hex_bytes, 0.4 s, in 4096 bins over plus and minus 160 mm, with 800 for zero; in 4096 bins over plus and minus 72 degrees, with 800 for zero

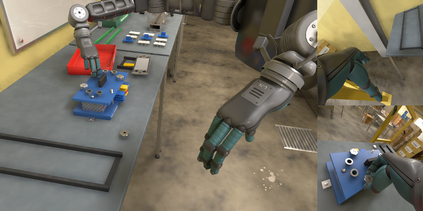R -236 446 876, 1 100 -1, 45 -1 -89, 25, tips 16 25 124, 24 66 125, 6 65 125, -10 43 55. L 146 304 325, 0 100 0, 85 0 53, 96, tips 15 12 123, 21 -106 124, 4 -106 125, -12 -107 122. Base. Camera 533, 3 56 83, 100 -5 0

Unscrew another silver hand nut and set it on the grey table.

8008038078047FDC7EA4A8027D080180083F8008008387FF8007F3841800800800800800800000800800800800800800800800800800800800800800800
